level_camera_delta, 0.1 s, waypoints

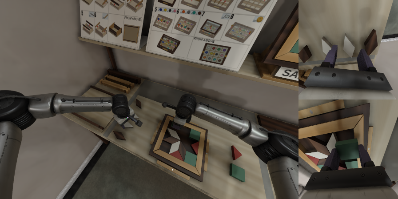R 164 531 259, 0 100 0, 43 0 90, 53. L -132 537 267, 0 100 0, -70 0 -72, 56. Base. Head 5 51. Camera 618, 0 78 63, 100 0 0

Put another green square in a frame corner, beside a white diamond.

R481507504500500500491 L484507508500497500500 B500500500 E497500
